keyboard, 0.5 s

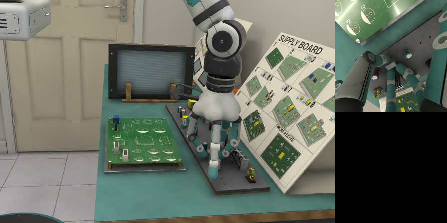R 121 345 657, 0 100 1, 98 0 20, 20, tips 0 -19 147, 113 -37 129, 11 14 146, -11 14 147, -112 -37 130. Base. Camera 376, 2 36 93, 100 -7 0

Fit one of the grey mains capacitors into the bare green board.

> f1 x10 thumb 0 6 0 middle -3 -5 0 ring 3 -4 0
